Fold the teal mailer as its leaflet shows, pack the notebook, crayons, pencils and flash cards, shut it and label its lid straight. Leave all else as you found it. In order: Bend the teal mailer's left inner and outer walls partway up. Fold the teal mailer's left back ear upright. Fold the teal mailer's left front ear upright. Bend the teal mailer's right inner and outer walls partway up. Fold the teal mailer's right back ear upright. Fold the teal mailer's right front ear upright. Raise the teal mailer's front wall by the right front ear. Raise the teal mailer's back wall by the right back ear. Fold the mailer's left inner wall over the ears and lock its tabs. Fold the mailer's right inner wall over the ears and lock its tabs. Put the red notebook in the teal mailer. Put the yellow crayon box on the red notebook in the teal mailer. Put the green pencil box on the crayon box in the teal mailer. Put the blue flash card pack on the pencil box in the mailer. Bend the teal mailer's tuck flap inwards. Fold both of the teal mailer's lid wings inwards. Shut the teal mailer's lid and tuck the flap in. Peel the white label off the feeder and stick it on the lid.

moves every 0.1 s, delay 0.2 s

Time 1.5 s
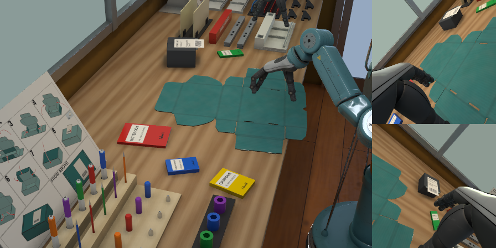C533 R574662659500600500413500549096t515488623i521606624m504606625e642627704 L567685573500600500587500451096t515512623i521394624m504394625e619671505

hold
B500501505
B501504518
B502509535
B503513550
B504515560
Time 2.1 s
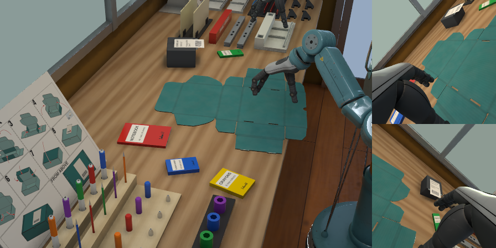C533 R572662655500600500411500545096t515488623i521606624m504606625e639627702 L567684568500600500589500455096t515512623i521394624m504394625e621671503

B504516564
B503515563
B503513555
B503510543
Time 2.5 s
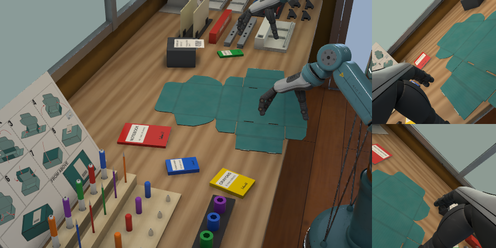C533 R559662627500600500404500528096t515488623i521606624m504606625e618627688 L570685542500600500596500472096t515512623i521394624m504394625e634671489

B502507527
hold
hold
hold
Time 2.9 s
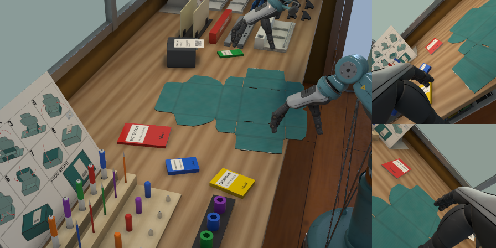C533 R554662609500600500401500517096t515488623i521606624m504606625e603627674 L575685525500600500599500483096t515512623i521394624m504394625e647671479

hold
hold
hold
hold
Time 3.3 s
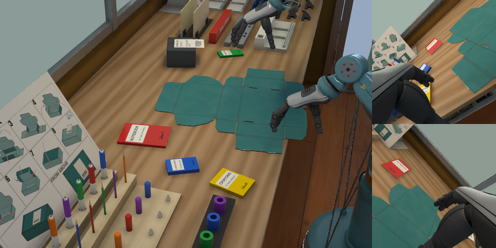C533 R554662610500600500402500517096t515488623i521606624m504606625e603627674 L575685526500600500598500483096t515512623i521394624m504394625e647671479

hold
Li499500500m500508500
Li497500500m500530494
Li495500500m501553474
Li495500500m502551453
Lm502531457
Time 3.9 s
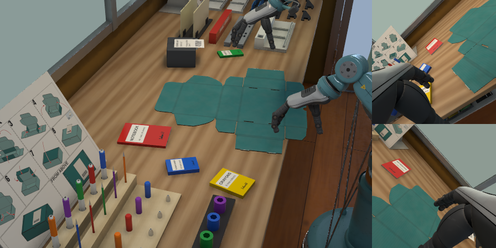C533 R554662610500600500402500517096t515488623i521606624m504606625e603627674 L575685526500600500598500483096t515512623i520394624m504405625e647671479

Lm501510475
Lm501502491
hold
Lm500500499
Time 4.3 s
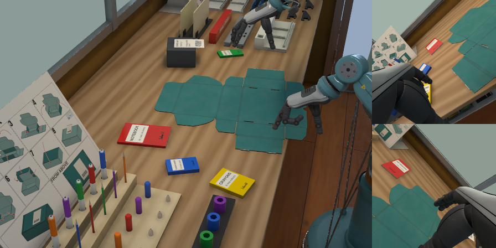C533 R554662610500600500402500517096t515488623i521606624m504606625e603627674 L575685526500600500598500483072t515512623i515395624m506456577e647671479

Ri499500500m500492500
Ri497500500m500470494
Ri495500500m501447474
Ri495500500m502448453
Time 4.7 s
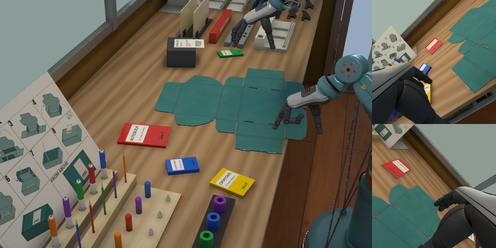C533 R554662610500600500402500517096t515488623i521606624m504601625e603627674 L575685526500600500598500483072t515512623i515395624m506456574e647671479

Rm502469457
Rm501490474
hold
hold
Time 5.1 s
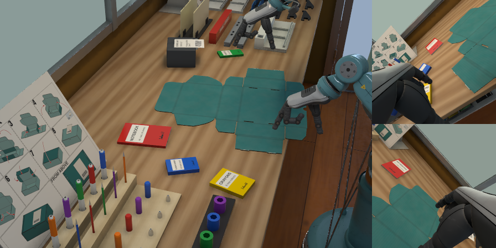C533 R554662610500600500402500517072t515488623i515605624m506544579e603627674 L575685526500600500598500483072t515512623i515395624m506456574e647671479

Li500502501
R501503500500497500500 L499502501500503500500t500494502i500511502
R502507501500494500500 L497504503501506501500t500489501i500517499
R503513502500489500500 L495507505502511501500t500489501i500514497
R504517502500485500500 L494510507502515501500t500489500i500510491
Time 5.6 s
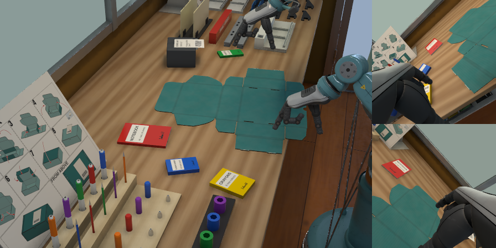C533 R554663610500600500401500516072t515488623i515605624m506543575e603628674 L575685526500600500598500481069t515511623i515398625m506456574e647671479

R504520502500482500500 L493512509502517501500t500491495i501510484
R504520502500481500500 L492512509502518502500t500489489i500506489
R505521502499481500500 L491512509502519502500t500488483i500503492
R505521502499481500500 L492512509503519502500t501490491i500503498
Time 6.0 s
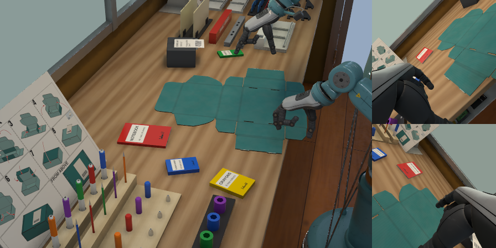C533 R556669611500600500400500495072t515488623i515605624m506543575e606632680 L573689529499600503592502462045t515496624i516418616m506456574e648670478

R505522502500481500500 L492512509503519502500t500490501i502512495m500500498
R505521502500481500500 L492513509503519502500t500500499i500501499m499500500
R505521502500481500500e509505513 L491513509502519502500t500501495m500500501
R505521503500481500500 L492512509502519502500t500503494m500500501
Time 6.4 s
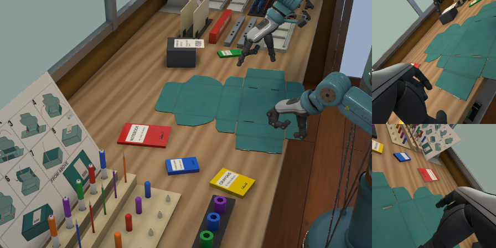C533 R558678612500600500406500467072t515488623i515605624m506543575e610637687 L569694533498600507578506437028t516483612i516425608m506456574e646668477

R504521502499481500500 L492512509502519502500
R504521502499481500500 L492512508503518501500t500500499
R505521502500481500500 L491512509503518501500e482507511
R505521503500481500500 L491513509502519502500
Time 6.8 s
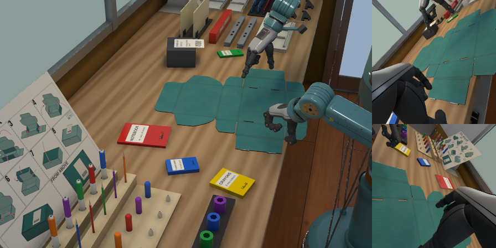C533 R560687612500600500419500442072t515488623i515605624m506543575e614639691 L565700538498599511557510418030t516484607i516423608m506456574e639668478

R505521503500481500500 L492513509502519502500
R505521502500481500500 L492512509502519502500
R505521502500481500500 L492512509502519502500
R504521502500481500500 L491513509502519502500
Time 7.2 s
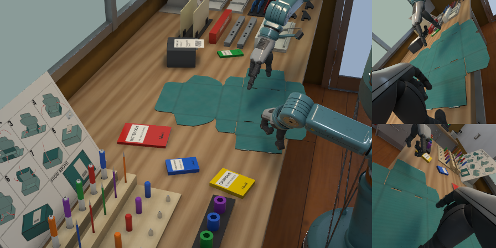C533 R562697613500600499438499421072t515488623i515605624m506543575e616642693 L562705541499599515532514406029t516484607i516422608m506456574e631670483

R504521501500482501500 L491513509502519502500
R504520501500484500500 L492512509502519501500
R503518502500488500500 L493510508502516501500
R502516501500493500500 L494509507502513501500
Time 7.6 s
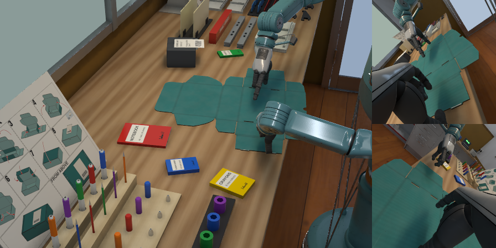C533 R564706614500600499462499407072t515488623i515605624m506543575e616646692 L558710546501598518504518402029t516484607i516422608m506456574e621672490

R501515500500497500500e500504496 L496506504501509501500
R500514500 L498503502500504501500
R500513500
R501513500 L499500500500500500500
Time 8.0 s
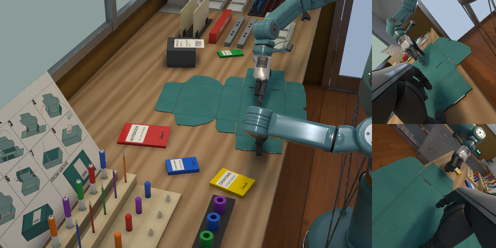C533 R565713615500600499473499404072t515488623i515605624m506543575e616649689 L556714549504598521484521404029t516484607i516422608m506456574e614671497

R501511501
R501510502
Rt500503501
Rt500504501i500501500
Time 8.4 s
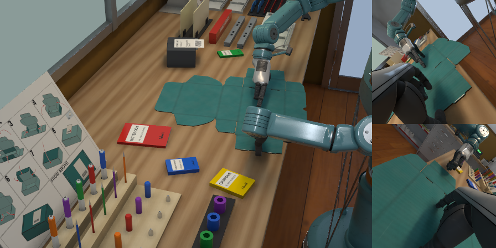C533 R564715614500600499473499404074t515485622i515605624m506543575e616650688 L556714549504598521483521404029t516484607i516422608m506456574e613671497

hold
hold
Rt500505502
hold
Rt501506502
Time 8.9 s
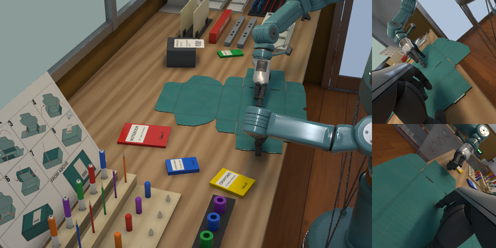C533 R564715614500600499473499404074t515486622i515605624m506543575e616650688 L556714549504598521483521404029t516484607i516422608m506456574e613671497

hold
Rt501506502
Rt500507502
L498502501
R501511501 L498504501
R501512501 L498507501
R501513501t500508502i500501499 L499511500
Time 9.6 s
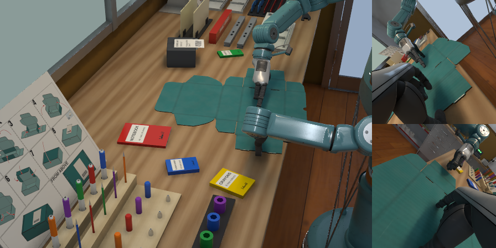C533 R564715614500600500474499404073t515486623i515606624m506543575e616650688 L555715549504598521483521404029t516484607i516422608m506456574e613671497

R501514502 L499511503
L500506507
Rt500510503 L500503509
L500503508
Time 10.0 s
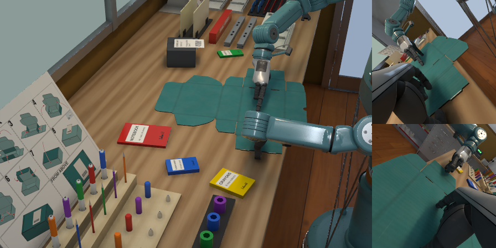C533 R564715614499600499474499404074t515485622i515605624m506543575e616650688 L555718549504598521483521404029t516484607i516422608m506456574e613672499

Rt500511503i501503499 L500501505
L500497503
L499496500t499500500
Rt499510502i500503499 L499499496
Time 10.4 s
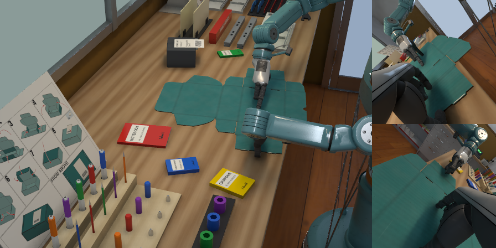C533 R564715614499600499473499404074t515485622i515605624m506543575e616650688 L555718551503598520483520404030t516484607i516422608m506456574e613672500

Rt499509502 L498503495
Rt499508501 L498506498
Rt499507501 L499505502t501500500
L500504505
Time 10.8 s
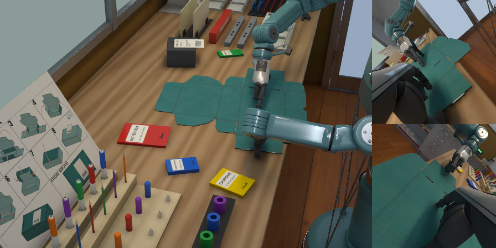C533 R564715614500600500473500404074t516486622i516606623m506543575e616650688 L556717550504598520483521404030t515484607i516422608m506456574e613672499

Rt498506501i499500500 L500501506
L500497504
L500490503
Ri499500500 L500484503t500498499
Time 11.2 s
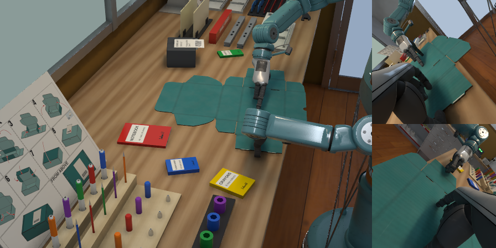C533 R564715615500600501473500404074t516487622i516607623m506543575e616650688 L556718552503598520483520404030t516485607i516422608m506456574e613672500

L500478506
Rt498507501i500499500 L500473510
L501469516
L502468521t500498499
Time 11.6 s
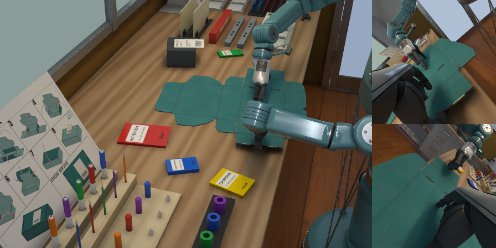C533 R564715614500600500474500404074t516486622i515607623m506543575e616650688 L556711552504598520483520404031t516485607i516422608m506456574e613671498

L503470526
Ri499498501 L504472530t500498499
Rt497508502 L505475533
Ri499497501 L505480536
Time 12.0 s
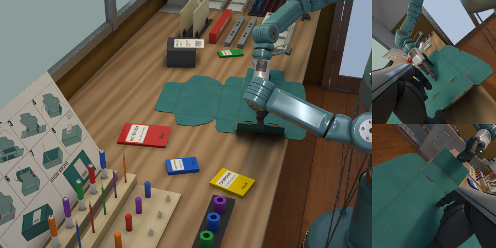C533 R564715614500600500473500404074t516486622i515607623m506543575e616650688 L557698560503598520483520404030t516484607i516422608m506456574e610670499

L505486538
L505492539
Rt498508502 L505499539
L505505539t499500500
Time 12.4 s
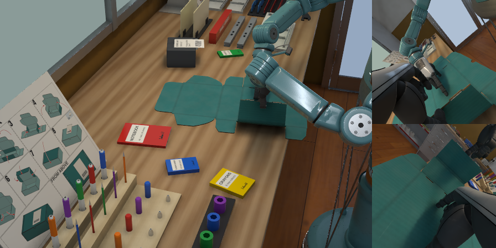C533 R564715614500600500473500404075t515485621i515606623m506543575e616650688 L560689575504598520483521404029t516483606i516422608m506456574e606670505

Ri500497500 L499501526500499500500t499501500
L488490503500497500500
L474485487501494500500t500501500
Ri501495502 L461488484501490500500t500501500
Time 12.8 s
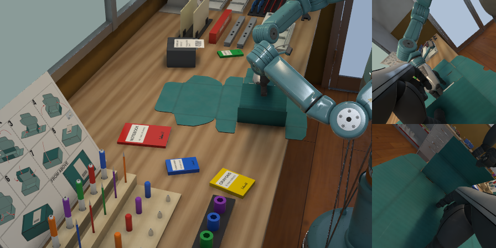C533 R564715614500600500473500404074t515486622i515606623m506543575e616650688 L562688590504598520483520403029t516483606i516422608m506456574e603671514

Ri501492503 L452494487500487500500
Ri501490503 L449499489500486500500
Ri500488503 L449506488499485500500
Rt497508501i500486504 L451514487499483500500
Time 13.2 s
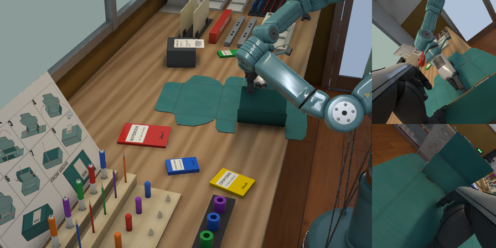C533 R564715614500600500473500404075t515485622i515607623m506543575e616650688 L547683584501598521497521402030t516484607i516422608m506456574e598666514

Ri500485504 L457523487499483500500
Ri500484504 L465530487499485501500
Ri501485504 L478535489499489501500
L493540492499493501500
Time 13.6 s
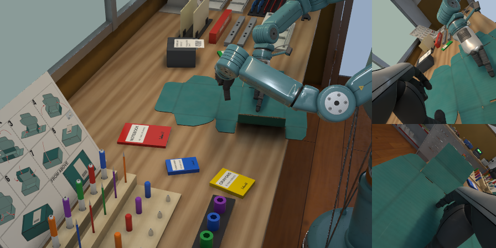C533 R564715614500600499473499404074t515485621i515605624m506543575e616650688 L528688579497598520519520404030t516484607i516422608m506456574e593661518

L504541494
Rt497509502 L509540494
L509532495
L506521497
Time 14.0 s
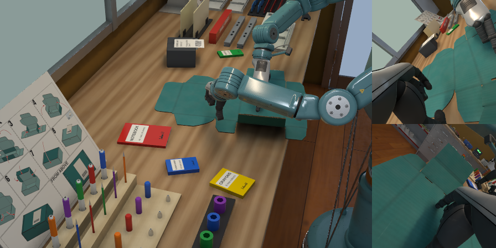C533 R564715614500600499473499404074t515485621i515604624m506543575e616650688 L523704575494598518530519407030t516484607i516422608m506456574e596665519

R502514503 L502511499
Rt497509502 L500505500
hold
hold
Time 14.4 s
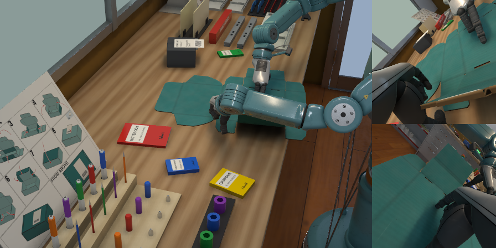C533 R564715614499600499473498404074t515485621i515603624m506543575e616650688 L526713573494598518530519407030t516484607i516422608m506456574e600669518

hold
hold
hold
L499502501
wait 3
L500504500
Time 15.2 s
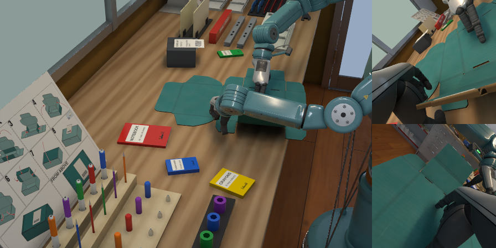C533 R564715614499600499473499404074t515485621i515603624m506543575e616650688 L526714573494598518530519407030t516484607i516422608m506456574e600670518

L502507499
L504512499
L506514499500499499500
L505510504
L502504509500500500500
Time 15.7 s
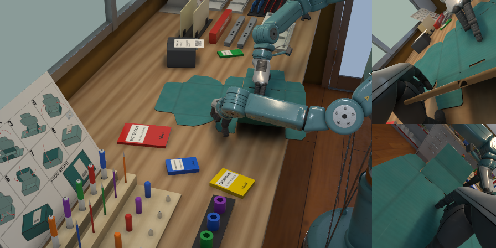C533 R564715614499600499473499404074t515485621i515603624m506543575e616650688 L528716573494598518530519407030t516484607i516422608m506456574e601671518

L501504510
L500503506t501500500
L500500504
L500497504t502500500
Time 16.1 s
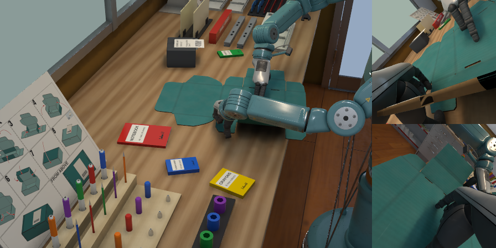C533 R564715614499600499473499404073t515485621i515603624m506543575e616650688 L529718575494598518531519407030t515484607i516422608m506456574e603672518

L500492505
Rt498508502i500487503 L500488506t503499500
L500484508
L501481512t504498499
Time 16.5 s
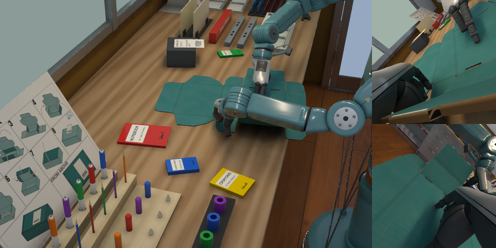C533 R564715614499600499473498404073t515485621i515603624m506543575e616650688 L530716576494598518530519407031t514485607i516422608m506456574e602672518

L502479518
L503480523
L504485529t504497499
L505491533
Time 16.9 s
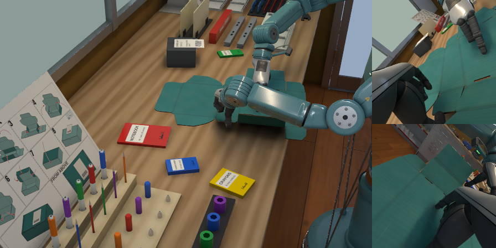C533 R564715614499600498473498404074t514484621i515602625m506543575e616650688 L530708579494598518530519407031t515485607i516422608m506456574e601671518

L506498535
Rt499508501i502487502 L505506534
L505515532t501502500
L504523530
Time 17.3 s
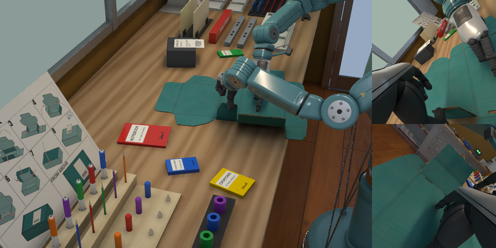C533 R564715614499600498473498404073t514485622i515603625m506543575e616650688 L532701591494598518530519407027t517481606i516422608m506456574e599670523

Ri501486503 L504523528t499502501
L503524524t499502501
L502525517t499502500
L500521509t499502500
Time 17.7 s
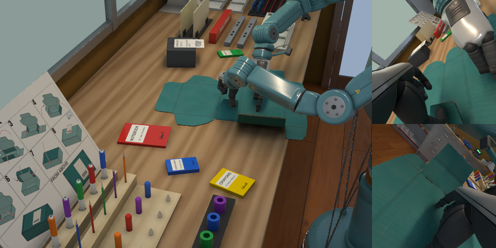C533 R564715614499600499473499404073t515485621i516604624m506543575e616650688 L534708604494598518530519407028t518483606i516422608m506456574e600672532

L500500493500501500500
L500479478500503500500t498501500
L500468471501504500500
L504467472502505500500t499500500
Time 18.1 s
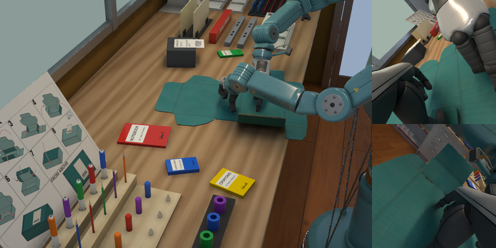C533 R564715614499600499473499404073t515485621i516604624m506543575e616650688 L536714607494598518530519406030t517485607i516422608m506456574e601673535

L515473476501508500500t500499500
Ri500486503 L526481480500511500500
L538488484500514499500
L547494486500516499500
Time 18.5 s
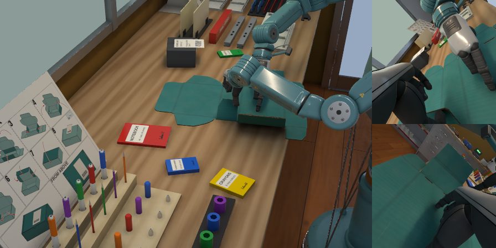C533 R564715614499600499473499404073t515485621i516604624m506543575e616650688 L539701595495598520522521405030t515485607i516422608m506456574e601672523

L552498488500516499500
L553500488500515499500
L553503488500512499500
L552506487499510499500
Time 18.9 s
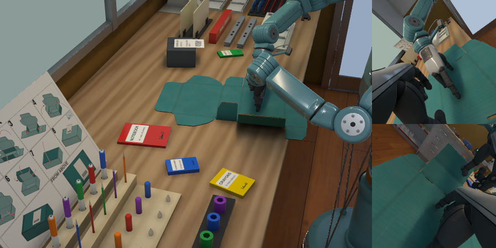C533 R564715614499600499473499404073t515485621i515603624m506543575e616650688 L558697589499598521501521402030t516484607i516422608m506456574e608675512

L547511485499508499500
L539514483499506499500
L525519477
L511523471500502499500
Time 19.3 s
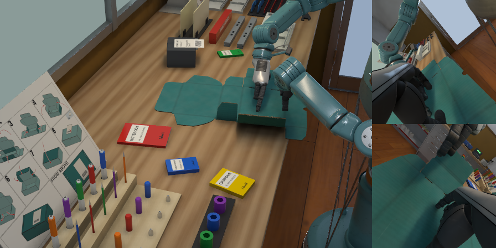C533 R564715614499600499473499404073t515485621i515603624m506543575e616650688 L580699583502598520486520403030t516484607i516422608m506456574e619678501

L501526468500501499500
L495525469
L495519477
L496512485
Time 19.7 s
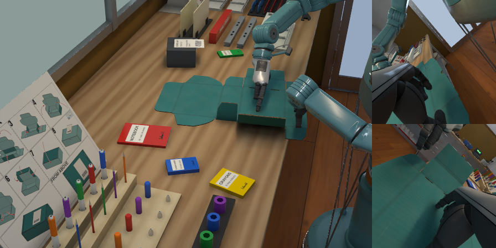C533 R564715614499600499473499404073t515485621i515603624m506543575e616650688 L588708571503598519483519403030t516484607i516422608m506456574e629676491

Ri501486503 L498506493
hold
hold
hold
